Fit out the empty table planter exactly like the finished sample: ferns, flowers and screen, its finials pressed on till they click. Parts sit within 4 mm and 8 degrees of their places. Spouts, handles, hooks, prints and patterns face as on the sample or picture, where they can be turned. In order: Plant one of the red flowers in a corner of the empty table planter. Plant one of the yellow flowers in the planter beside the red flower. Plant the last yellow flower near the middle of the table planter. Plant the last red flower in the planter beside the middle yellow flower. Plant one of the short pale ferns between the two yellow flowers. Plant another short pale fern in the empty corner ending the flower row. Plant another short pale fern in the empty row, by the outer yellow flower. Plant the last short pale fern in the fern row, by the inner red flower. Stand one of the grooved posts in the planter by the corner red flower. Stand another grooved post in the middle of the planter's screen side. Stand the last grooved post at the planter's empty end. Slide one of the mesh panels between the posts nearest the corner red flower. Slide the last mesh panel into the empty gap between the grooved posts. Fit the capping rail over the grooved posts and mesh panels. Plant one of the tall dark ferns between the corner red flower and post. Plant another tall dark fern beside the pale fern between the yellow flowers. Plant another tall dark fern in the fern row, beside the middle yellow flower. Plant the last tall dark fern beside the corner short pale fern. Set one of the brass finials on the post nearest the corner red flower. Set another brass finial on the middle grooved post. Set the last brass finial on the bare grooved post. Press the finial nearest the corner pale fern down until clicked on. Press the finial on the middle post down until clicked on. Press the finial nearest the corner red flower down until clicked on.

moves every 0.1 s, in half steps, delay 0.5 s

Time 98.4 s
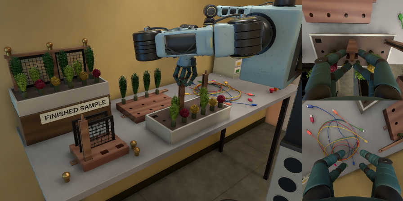C524 R577571576500600500401500488032t519476631i519524631m481524631r481476631e653519564 L539588500500600500580500560024t519519631i519479631m481488628r481511628e499532434

L494442490
L481422479r500501500
L460422458
L435436431
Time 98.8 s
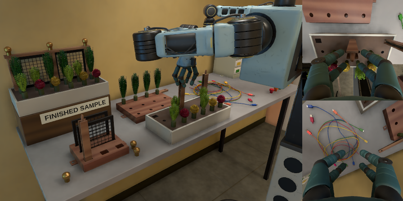C524 R577571576500600500401500488032t519476631i519524631m481524631r481476631e653519564 L539588500500600500580500560037t519526631i519473631m481476630r481524630e499532434

L414458412
L401478399498502500500
L397490395
L397496393
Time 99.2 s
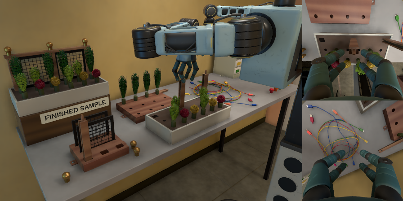C524 R578571577500600500401500488032t519476631i519524631m481524631r481476631e653519564 L537578498500600500580500560036t519526631i519474631m481474631r481525631e497528431

L397498393
L397500393
L397500393
L397500393
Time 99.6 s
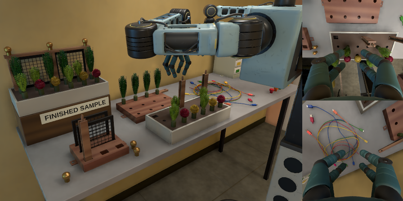C524 R577571576500600500401500488032t519476631i519524631m481524631r481476631e653519564 L523571485500600501580500560036t519526631i519474631m481474631r481526631e494526411

L397500393
L397500393
L397500393
L397500393
